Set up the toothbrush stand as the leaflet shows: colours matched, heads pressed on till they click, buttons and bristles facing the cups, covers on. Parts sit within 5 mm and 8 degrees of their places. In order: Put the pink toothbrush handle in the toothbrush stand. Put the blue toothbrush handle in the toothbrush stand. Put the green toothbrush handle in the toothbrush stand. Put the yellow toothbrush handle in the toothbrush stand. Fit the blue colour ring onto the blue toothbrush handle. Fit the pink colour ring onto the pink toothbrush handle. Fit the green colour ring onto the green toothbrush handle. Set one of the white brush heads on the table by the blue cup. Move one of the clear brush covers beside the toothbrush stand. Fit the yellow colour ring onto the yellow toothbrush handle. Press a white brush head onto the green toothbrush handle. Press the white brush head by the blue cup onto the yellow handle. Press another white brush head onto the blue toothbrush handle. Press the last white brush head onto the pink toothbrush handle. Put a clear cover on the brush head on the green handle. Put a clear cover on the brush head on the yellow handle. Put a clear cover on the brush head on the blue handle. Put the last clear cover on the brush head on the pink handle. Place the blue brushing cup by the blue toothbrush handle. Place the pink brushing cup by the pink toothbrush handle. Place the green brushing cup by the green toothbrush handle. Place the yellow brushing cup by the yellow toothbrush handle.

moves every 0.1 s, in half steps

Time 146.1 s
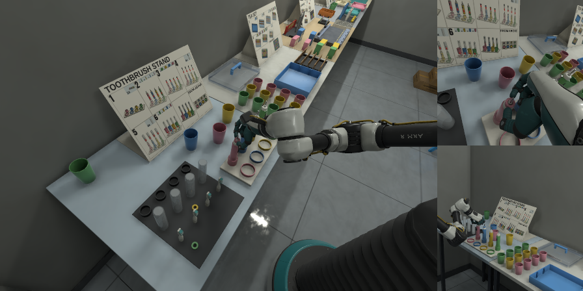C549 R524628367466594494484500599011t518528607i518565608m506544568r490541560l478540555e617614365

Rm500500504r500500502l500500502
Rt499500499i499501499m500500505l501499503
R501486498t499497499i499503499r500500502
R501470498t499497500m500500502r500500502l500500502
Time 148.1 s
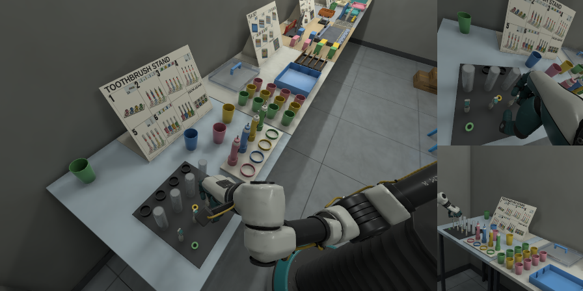C549 R499630307480598491457500590017t517524607i517569607m506543574r491540566l479539560e593615299

R469560415503486497500
R476570430501488498500
R481580449501490498500
R488588464501490498500
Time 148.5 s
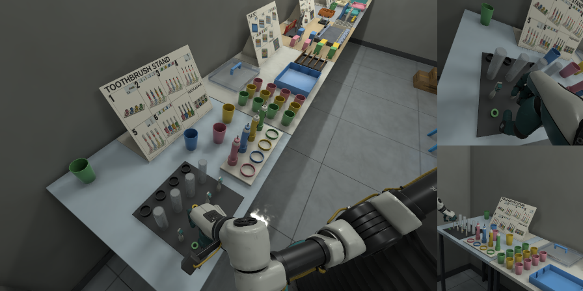C549 R494642295483598491451500587017t517524607i517569607m506543574r491540566l479539560e593612291

R494584479501492498500
R499570490499494498500
R501544498500496500500
R502520499
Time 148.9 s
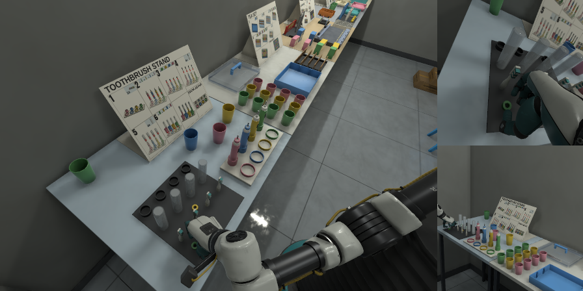C549 R493657293485598491447500585017t517524607i517569607m506543574r491540566l479539560e593613291

hold
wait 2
R502500499
R502508499
R502514499500502500500
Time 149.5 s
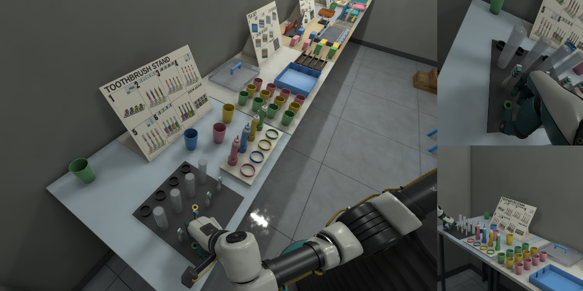C549 R493658293485598491447500585017t517524607i517569607m506543574r491540566l479539560e593613291

R504516499
R504510499
R504506499
R502502499
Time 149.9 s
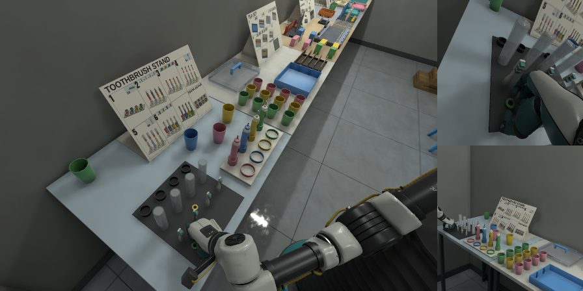C549 R493661293485598491448500585017t517524607i517569607m506543574r491540566l479539560e593613291

hold
R502498499
R501498498t500502499i500499500
Rt501505500i501495501
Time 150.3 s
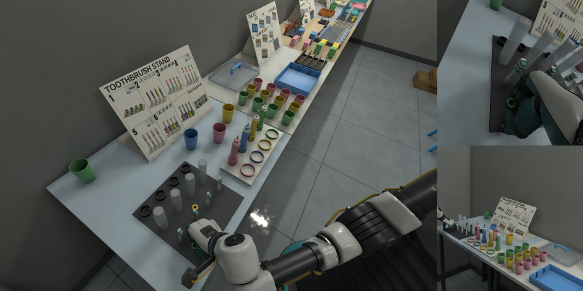C549 R493661293485598491448500585016t517525606i517569607m506543574r491540566l479539560e593613291

R502498499i501495500
Ri500495500
Rt500502500i500495500
Ri501495500
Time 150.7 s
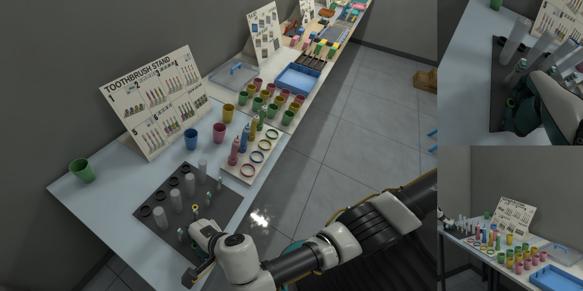C549 R493661293485598491448500585008t518530607i518562608m506543574r491540566l479539560e593613291

Rt500502500i501495500
Rt500499499i500499499
R503500497t500502498i500498498m500500498r500500498l500500499
Rt500503498i500497498m500500497r500500497l501500497
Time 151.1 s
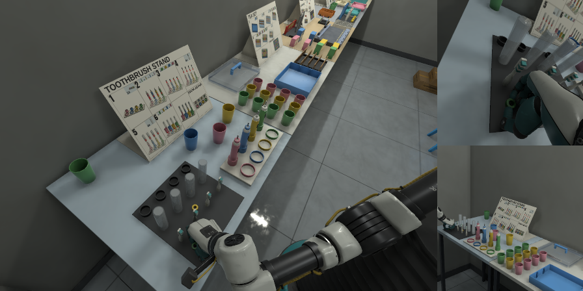C549 R493662293485598491448500585007t518530605i518561607m507544573r491540565l479539559e593613291

Rt500504499m500500497
R502498499m500500497r500500497l501500497
Ri501496499m500500497r500500497
Rm500500497l500500498
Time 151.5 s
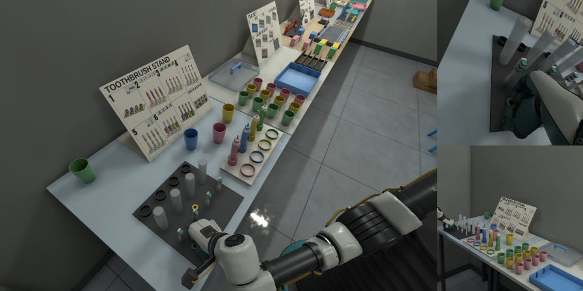C549 R493662292485598491448500585006t518531606i518561608m507544570r491540562l479539556e593613291

Rm500500497r499500497l500500498
hold
Rm500500497r500501498l500501498
hold
R502496499
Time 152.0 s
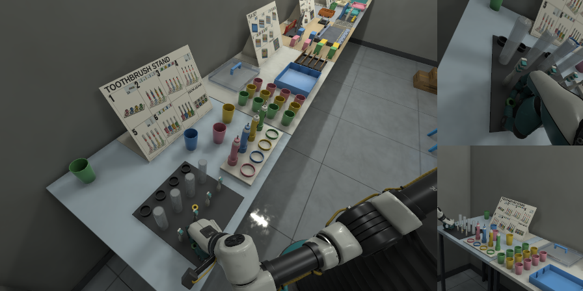C549 R493661292485598491448500585006t518532606i518561608m507544565r490540559l479540553e593613291

R502482499m500501499r499501499l500501499
R502462499500498500500
R505434503500490500500
R510416507500480500500
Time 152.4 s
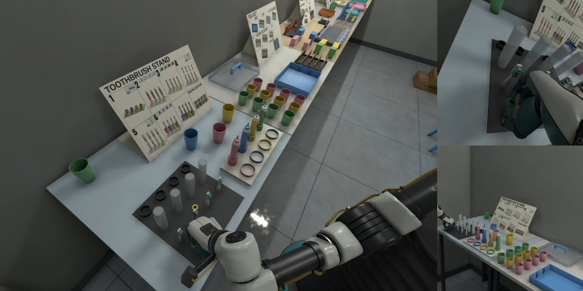C549 R493656293485598491446500584006t518532606i518561608m507545564r490541558l478541552e593613291

R521408521500472500500
R531410537500468500500
R545424554500464500500
R552440564500460500500
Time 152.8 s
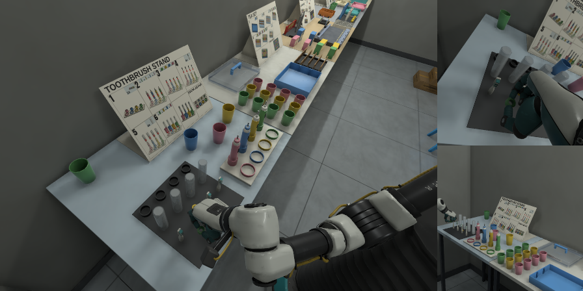C549 R498640299487598488431500572006t518532606i518561608m507545564r490541558l478541552e598619297

R558458571500460500500
R559468574500460500500
R551476577500460500500
R540478580500460500500
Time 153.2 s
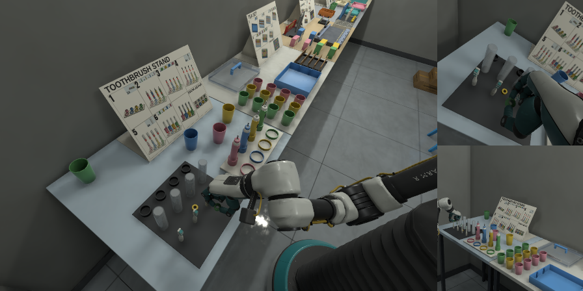C549 R509634312490598485414500552006t518532606i518561608m507545564r490541558l478541552e605626314

R523480585500460500500
R507478588500460500500
R486478587500460500500
R471476587500460500500
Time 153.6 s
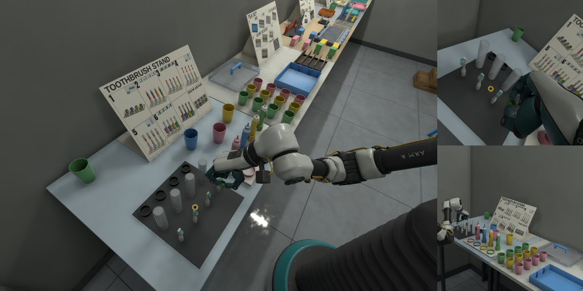C549 R511632327494598484405499531006t518532606i518561608m507545564r490541558l478541552e607621343

R454478586499460498500
R441478584498460501500
R432478582498462501500
R429480579499466502500
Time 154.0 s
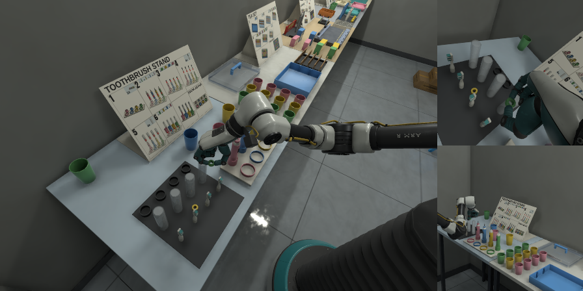C549 R501628345500598483400501501006t518532606i518561608m507545564r490541558l478541552e601608359

R439482563501472502500
R456486544501480502500
R478490523
Rt500500499i501495497r500501499
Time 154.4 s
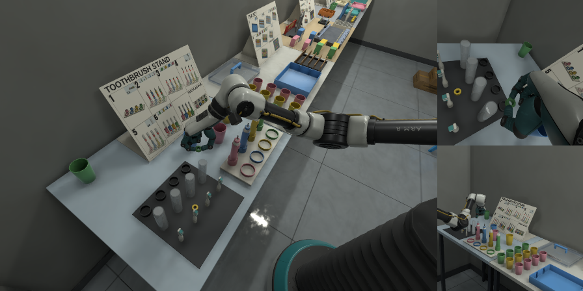C549 R491626355503598483401500487006t518532606i518561608m507545564r490541558l478541552e591600357

hold
hold
hold
B500500495
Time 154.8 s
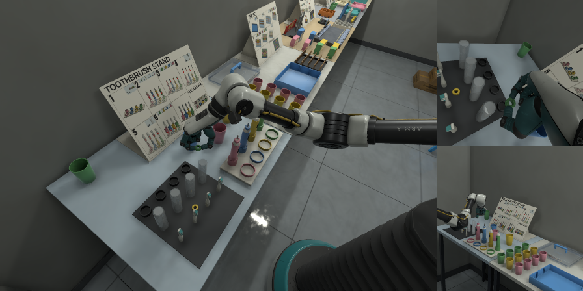C549 R491626355502598483401500487007t519531606i519561607m507545564r490542557l478541552e591600357

B500499482
B500499465
B499498449
B499498437
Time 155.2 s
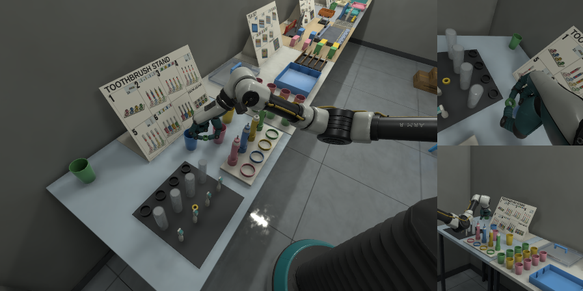C549 R497626366501598483400500494007t519531606i519561607m507545564r490542557l478541552e598600363

B499498430
B500498431
B500498436
B500498448
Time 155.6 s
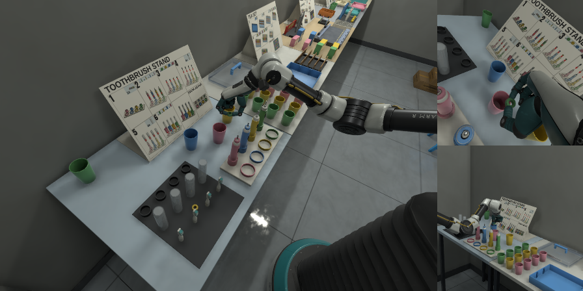C549 R521626401497598483401500515007t519531606i519561607m507545564r490542557l478541552e617600375

B499498462
B499499480
hold
hold
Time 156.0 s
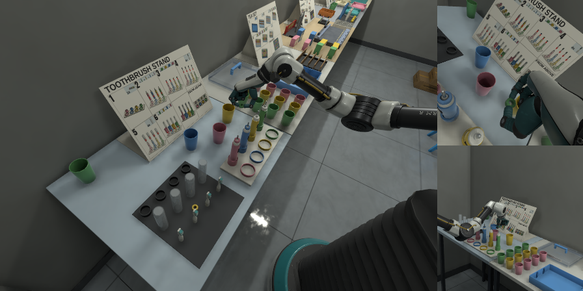C549 R530626411496598483402500522007t519531606i519561607m507545564r490542557l478541552e624600379

hold
hold
hold
hold
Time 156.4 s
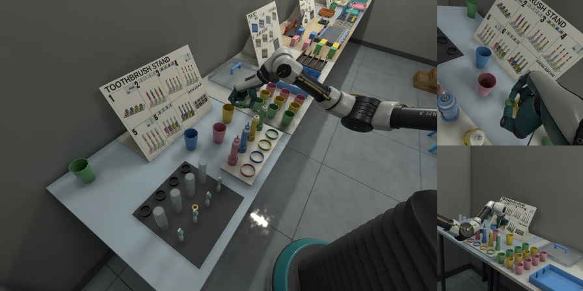C549 R530626411496598483402500522007t519531606i519561607m507545564r490542557l478541552e624600379

R517486500500494500500
R534476502500488500500
R554464510500478500500
R569460514500470500500
